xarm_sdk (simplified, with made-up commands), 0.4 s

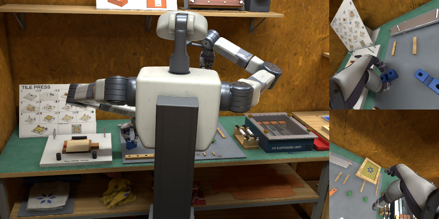R 612 -125 405, 0 0 -100, 100 0 0, 96, tips 15 -12 123, 21 106 124, 4 106 125, -13 107 122, -28 104 102. L 491 232 52, 0 0 -100, -65 -76 0, 37, tips 15 -21 124, 23 -73 126, 7 -73 125, -10 -40 66, -22 -39 59. Base. Camera -1159 2 869, 93 3 -36, 5 -100 4
right.set_servo_cartesian([611.5, -125.0, 405.4, -180.0, 0.0, 90.0])
right.set_gripper_position(850)
right.move_thumb(15.0, -12.0, 123.1)
right.move_index(21.1, 105.6, 124.2)
right.move_middle(4.0, 106.3, 125.3)
right.move_ring(-12.5, 106.7, 121.6)
right.move_little(-28.1, 104.4, 102.2)
left.set_servo_cartesian([491.0, 231.8, 51.7, 179.7, -0.1, -40.5])
left.set_gripper_position(332)
left.move_thumb(14.7, -20.7, 124.0)
left.move_index(23.5, -73.1, 125.5)
left.move_middle(6.6, -73.3, 125.1)
left.move_ring(-9.8, -40.1, 66.1)
left.move_little(-21.7, -38.9, 59.2)
base.move(0.0, 0.0, 0.0)

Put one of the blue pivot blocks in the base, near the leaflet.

right.set_servo_cartesian([611.6, -124.9, 405.4, -180.0, 0.0, 90.0])
left.set_servo_cartesian([491.2, 231.5, 36.6, 179.7, -0.2, -40.5])
left.move_thumb(14.8, -20.6, 124.1)
left.move_index(23.4, -72.8, 125.5)
left.move_middle(6.6, -73.4, 125.0)
left.move_ring(-9.8, -40.2, 65.7)
left.move_little(-21.3, -38.9, 58.4)
